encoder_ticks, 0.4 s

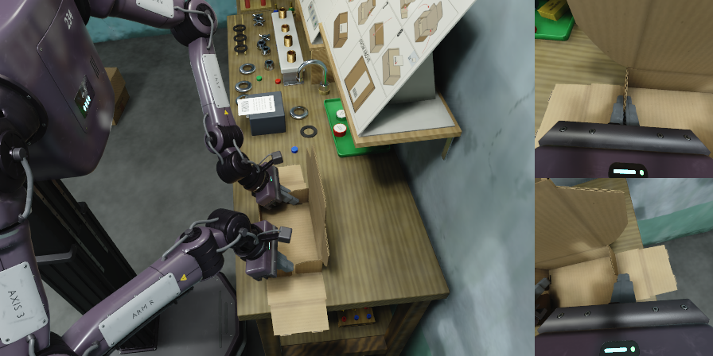R joints -2 37 -43 109 -2 -61 64, 431 -146 93, 50 1 -87, -12 -99 -8, 0. L joints 49 29 -115 86 10 -56 103, 471 85 25, 67 -1 -74, -1 -100 0, 2. Torso joints 897. Base. Camera 416 -567 916, -1 64 -77, 99 -8 -8
2021,2473,1562,3291,2029,1353,2776,0,2610,2377,737,3031,2165,1407,3220,2,897,0,0,2048

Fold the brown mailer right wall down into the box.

1912,2577,1481,3364,2314,1484,2799,0,2611,2368,720,3017,2185,1410,3217,0,896,0,0,2048
